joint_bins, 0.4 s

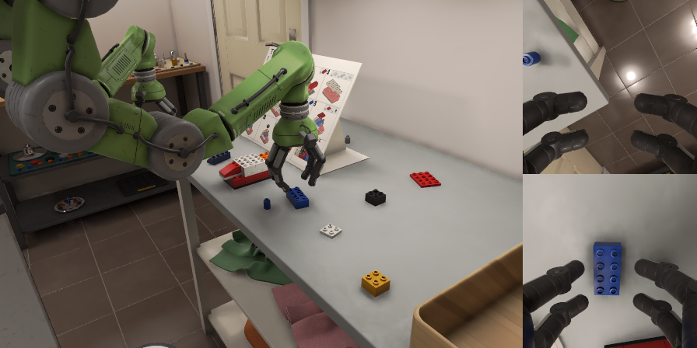R joints -4 -18 61 67 124 143 -34, 468 -169 57, -1 1 -100, -95 32 1, 45, tips 19 -30 146, 18 30 147, -18 30 147, -18 -30 147. L joints 29 -30 66 78 117 152 48, 379 360 76, 0 0 -100, -76 65 0, 37, tips 18 26 130, 18 -26 131, -18 -26 130, -18 26 131. Torso joints 709. Base. Camera -69 -765 469, 54 72 -44, 78 -62 -7

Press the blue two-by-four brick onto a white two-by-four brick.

130 130 124 130 129 126 137 90 128 128 128 128 128 128 128 128 128 128 128 128 128 128 128 128 128 128 128 74 128 128 128 128 128 128 128 128 128 128 128 128 128 128 128 128
